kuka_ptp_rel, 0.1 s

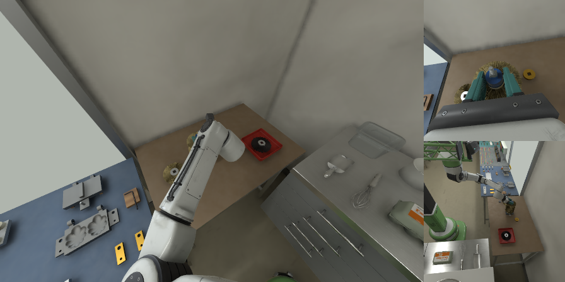R joints -61 57 95 115 -10 -70 118, 889 -10 185, 82 6 -57, 7 -100 0, 39. Torso joints 582. Base. Head -31 50. Camera 508 155 649, 55 -33 -77, -52 -86 0

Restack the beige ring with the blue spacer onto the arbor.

PTP_REL {A1 -0.07, A2 -0.35, A3 0.49, A4 -0.40, A5 0.59, A6 0.46, A7 -0.22}
GRIP(34.1)
